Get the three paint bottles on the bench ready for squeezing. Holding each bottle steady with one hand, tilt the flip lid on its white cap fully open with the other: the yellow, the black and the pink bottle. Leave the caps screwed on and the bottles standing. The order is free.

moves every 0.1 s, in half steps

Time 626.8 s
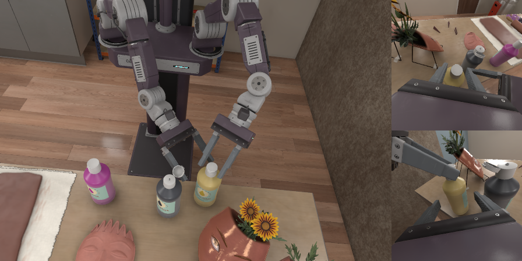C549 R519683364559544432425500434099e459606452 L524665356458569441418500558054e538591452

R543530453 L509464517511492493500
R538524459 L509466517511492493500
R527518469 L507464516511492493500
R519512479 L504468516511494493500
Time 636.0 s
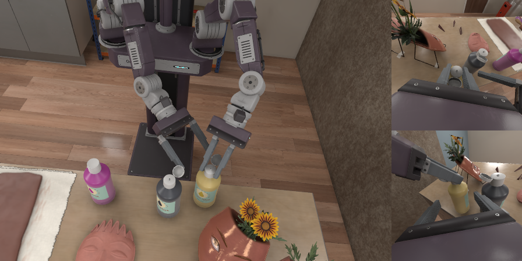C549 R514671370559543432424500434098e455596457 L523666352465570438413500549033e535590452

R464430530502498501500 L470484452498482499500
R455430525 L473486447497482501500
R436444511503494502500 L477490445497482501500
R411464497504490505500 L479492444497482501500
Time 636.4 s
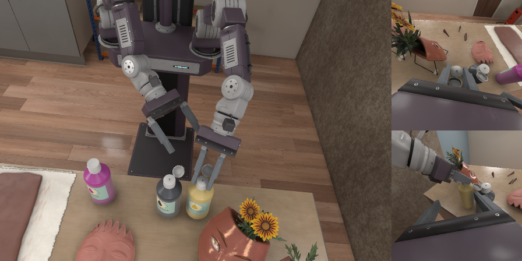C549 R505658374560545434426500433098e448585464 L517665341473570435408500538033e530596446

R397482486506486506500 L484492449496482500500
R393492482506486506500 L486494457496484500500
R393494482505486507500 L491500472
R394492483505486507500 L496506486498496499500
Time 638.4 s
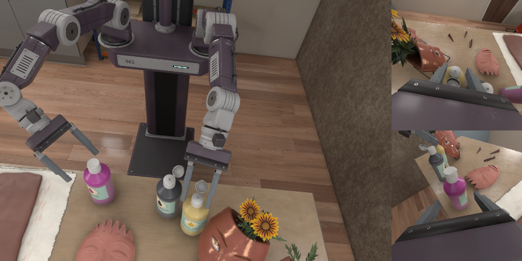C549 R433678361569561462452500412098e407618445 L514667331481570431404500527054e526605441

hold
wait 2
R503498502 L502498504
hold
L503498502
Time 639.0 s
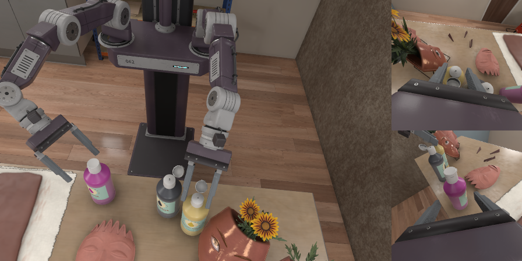C549 R434678361569561462452500413098e407618445 L514667331481570431404500527054e526605441

hold
hold
hold
R526518492 L503480511
R549538480 L503460518
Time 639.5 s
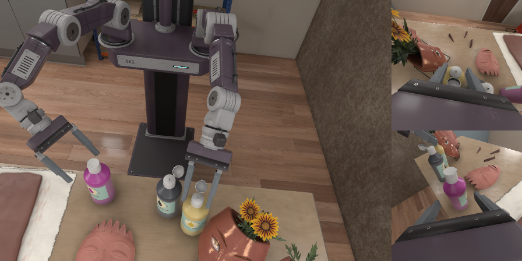C549 R435679360569561462451500413098e408619444 L514666331481570431404500527054e526605441

R556544475 L506442522
R548536477 L502436524500502500500
R538528483 L479442536501508498500
R526520487500502500460 L452456551504512498500
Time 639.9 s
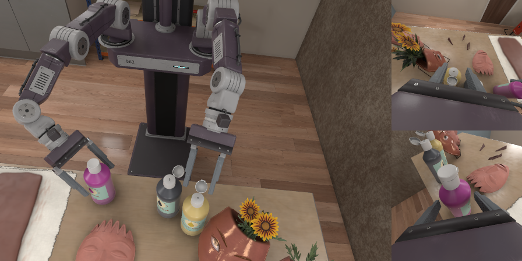C549 R446688355569562462452500412098e413629441 L513654336479570432404501529054e526596447

R512510495500502500460 L438470559505516499500
R504502500498500499460 L435478560507518500500
R501498503498500499460 L434488561508518498500
R501498503500500500490 L434500561506518497500
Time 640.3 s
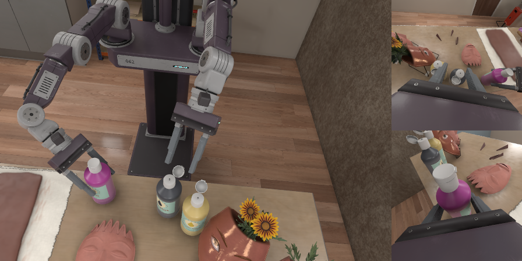C549 R447689354569561462452501412072e414632440 L501650348473573437408501540054e522587454

R501498503499500502490 L433512560506518497500
R501498503499500502490 L435518560507518500500
L443520555507516500500
L453516545505514499500
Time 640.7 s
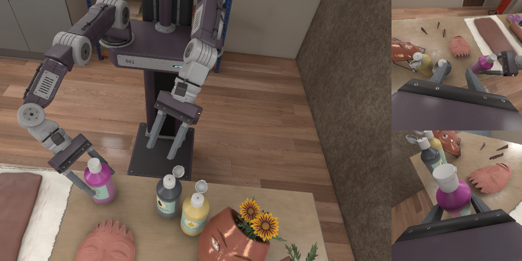C549 R447689354569562462452501412072e414632440 L487653360467576444414500551054e518582459

L472510528
hold
hold
hold
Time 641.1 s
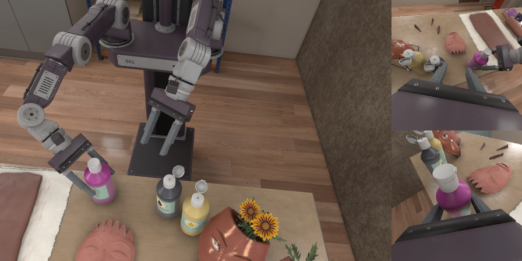C549 R447689354569562462452501412072e414632440 L484654363466577446416500554054e517581461

hold
R505492503 L501498503
R510488503
R525486505
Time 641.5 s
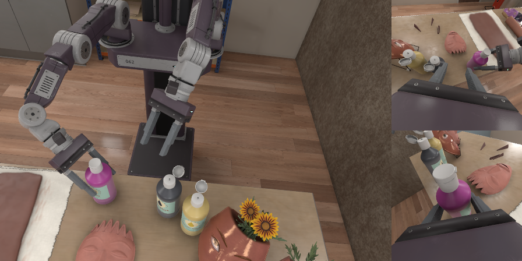C549 R448689354569562462452500412072e415631440 L484654363466577446416500554054e517582460

R536488509
R551490511498500499500
R559488514
R568488514
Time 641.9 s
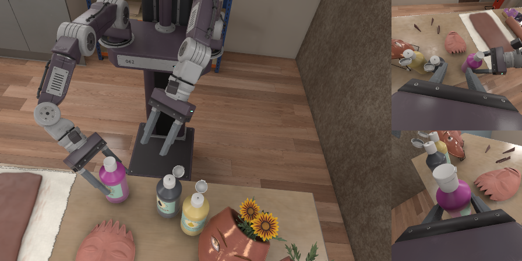C549 R459688355569562462451500413072e420623440 L484654363466577446416500554054e517581461

R573492514
R580494514
R584494514
R580494514
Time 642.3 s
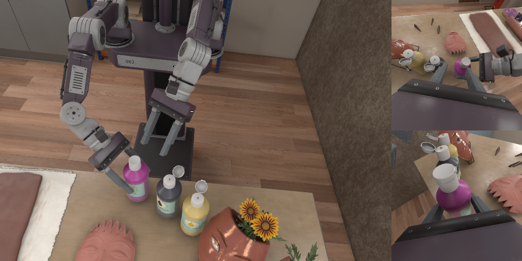C549 R476688357569562462451500413072e429618441 L484654363466577446416500554054e517581461

R568494514
R542500511
R518504506
R504504505
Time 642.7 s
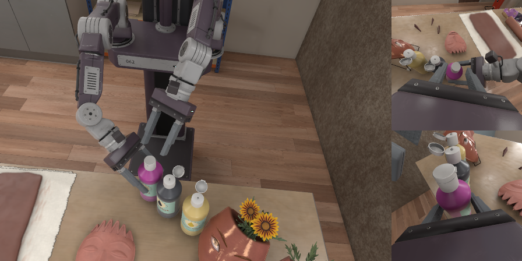C549 R484689358569562462452500412072e434617441 L484654363466577446416500554054e517581461

hold
R498496503
hold
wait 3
R497496505
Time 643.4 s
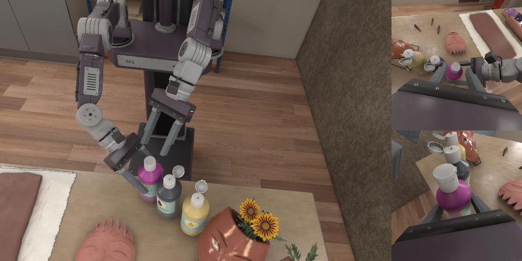C549 R484689358569562462452500412072e434618441 L484654363466577446416500554054e517581461

hold
hold
hold
L493512492500502500500
L488528481
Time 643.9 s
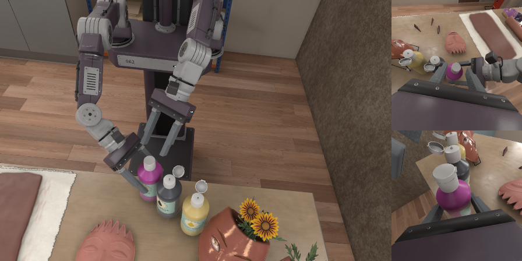C549 R484689358569562462452500412072e434618441 L484655363465577446416500554054e517582460

L484534479
R499496502 L485528482
L487520486
L492514491
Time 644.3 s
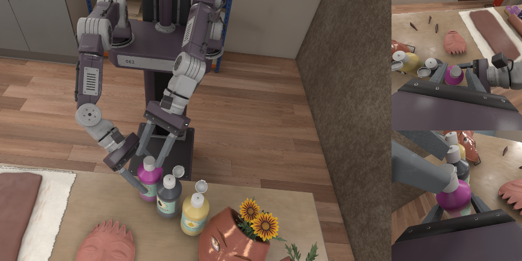C549 R484689358569562462452501412072e434618441 L480662358465577447416500555054e515587454

L496508495
hold
hold
L500496504500500500460
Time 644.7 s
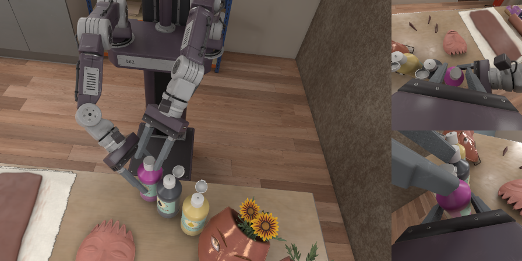C549 R484689358569562462452500412072e434618441 L480663357465577446416500554054e515589453

L500496504500500500460
L501498503499500502460
L501498503497500501464
L500498504497500501500
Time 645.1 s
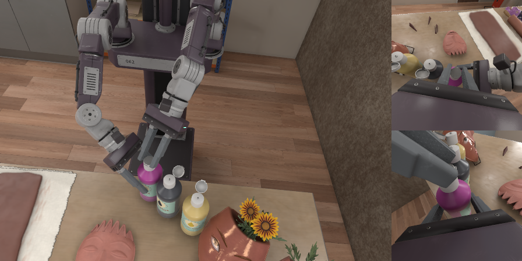C549 R484689358569562462452500412072e434618441 L480663357465576446416500555030e515588453

L498496503490502506500
L497492505480502514500
L499490506477500516500
L502492508479500516500
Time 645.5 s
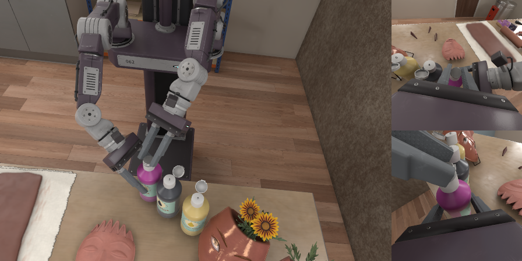C549 R484689358569562462452500412072e434618441 L480662357458565436416500555030e516586456

L502494508480500514500
L505492507484500512500
L505490507
L506488510497500501507
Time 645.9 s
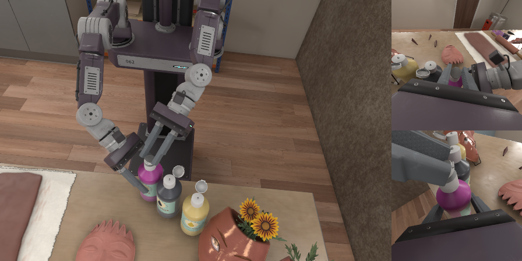C549 R484689358569562462452500412072e435617441 L481661358455556431416500555030e518585457

L507486516
L510488519
L511492520
L511498520
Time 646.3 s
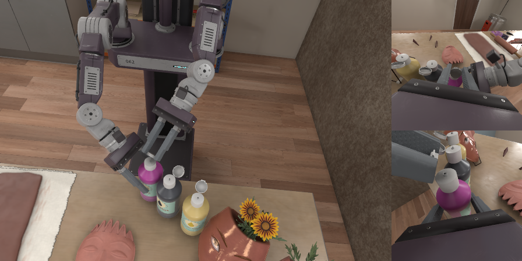C549 R485689358569562462452499412072e435617441 L482659361455555430416500555031e519582459

L511504520
L510510519
L511514518
L507518516
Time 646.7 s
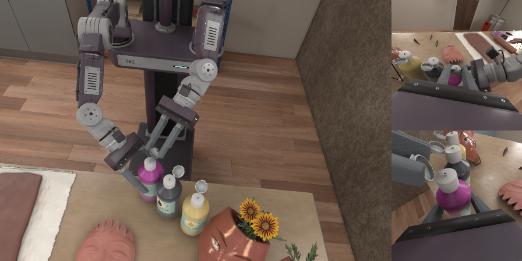C549 R484689358569562462452500412072e435618441 L484660363454555430416500555031e520581460

L506522513
L502522508
L501522505
L499516502503500499523
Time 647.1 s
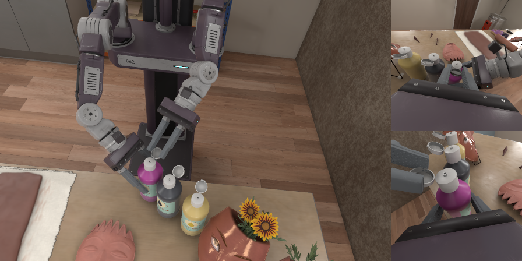C549 R484689358569562462451500413072e434618441 L485662365454555430416500555031e520582460

hold
hold
hold
hold
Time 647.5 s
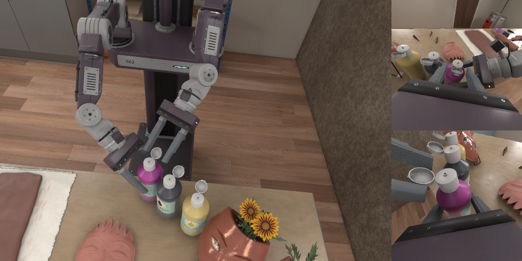C549 R484689358569562462452500412072e434618441 L485664364455556431416500555054e520583459

hold
hold
hold
R501498503500500500526 L504484509
L508468518
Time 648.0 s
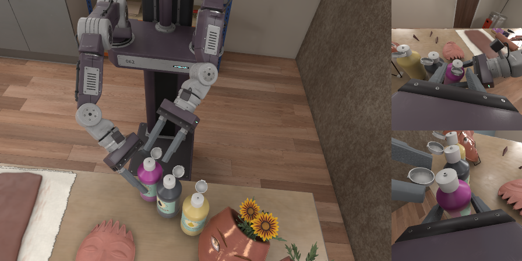C549 R484689358569562462452500412072e434618441 L485663365455556431416500555054e520582460

L514454524
R497496505 L514446524
R485486510 L509444517
R472472516 L504442509
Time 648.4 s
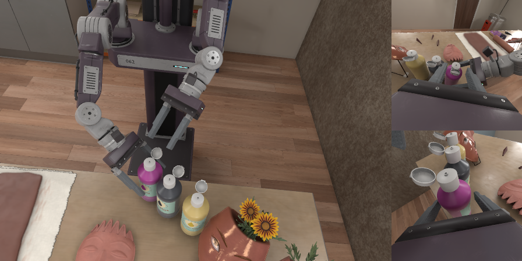C549 R483688358569562462452500412098e434617441 L488653369455556431416500555054e522576467

R461460524 L501442505
R453452528 L501444505
R447444532 L501446505
R441440533 L500450504
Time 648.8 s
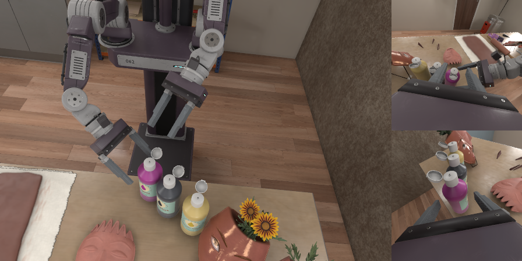C549 R474679363569562461451500413098e429605445 L488641369455556431416500555054e522573473

R440440535 L500468504
R447444532
R467466520
R488486509
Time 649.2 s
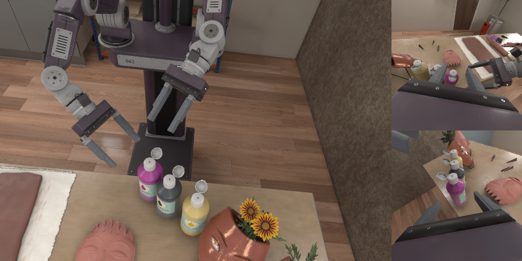C549 R463668369569561461451500413098e424596451 L488637370455556431416500555054e523572475

hold
L502498501
hold
hold
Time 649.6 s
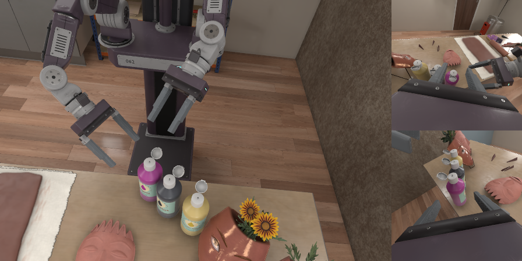C549 R463668369569562462452500413098e423596451 L488637370455556431416500555054e523572475

hold
hold
hold
hold
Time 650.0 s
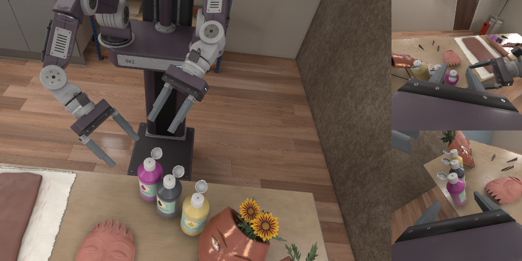C549 R463668369569562462452500412098e423596451 L488637370455556431416500555054e523572475

hold
hold
hold
hold
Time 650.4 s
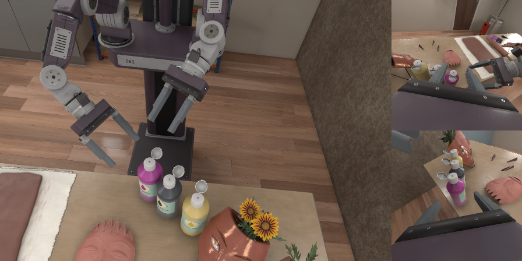C549 R463668369569562462452500412098e423596451 L488637370455556431416500555054e523572475

done
